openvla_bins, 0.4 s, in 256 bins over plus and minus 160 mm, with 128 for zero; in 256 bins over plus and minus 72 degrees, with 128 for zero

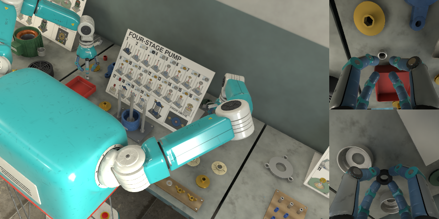R 223 46 1277, -13 66 74, 41 -64 65, 24, tips 0 -19 123, 19 0 122, 0 19 123, -18 0 122. L -353 -186 1392, -15 73 66, 97 -3 25, 29, tips 0 21 123, 21 0 123, 0 -21 123, -21 0 123. Base. Camera 1004, 13 -67 -74

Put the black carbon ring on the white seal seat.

92 122 66 130 119 118 19 128 128 128 128 128 128 128 128 128 128 128 128 128 128 128 128 128 128 59 128 128 128 128 128 128 128 128 128 128 128 128 128 128 128
